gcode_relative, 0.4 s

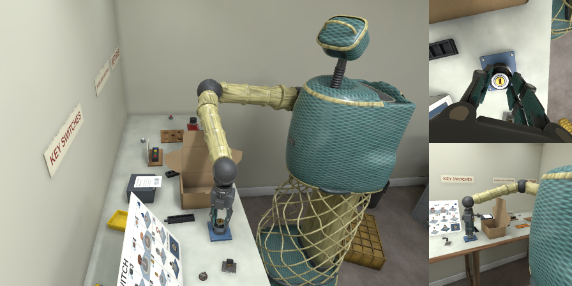R 601 306 68, 0 0 -100, -88 47 0, 39. Base. Camera 807 1048 850, -18 -85 -50, -98 18 5

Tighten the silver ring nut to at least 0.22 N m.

G91 G1 X0.3 Y-0.1 Z0.7 A0.0 B0.0 C-0.1 S24.2
